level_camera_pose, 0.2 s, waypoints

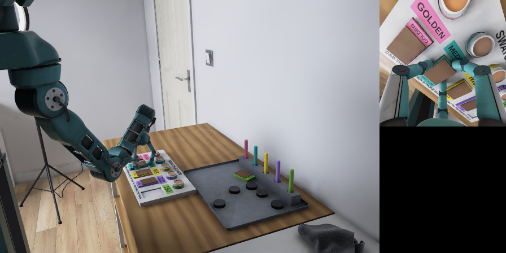R -241 585 1262, 0 100 0, 68 0 -73, 50, tips 0 -33 153, 27 16 152, -31 18 152. Base. Camera 618, -2 32 95, 100 6 0
R440646566500600500568500427050t500500500i500500500m500500500 B500500500

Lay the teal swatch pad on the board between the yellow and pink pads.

R440645565500600500568500426053t500498500i502501500m500501500
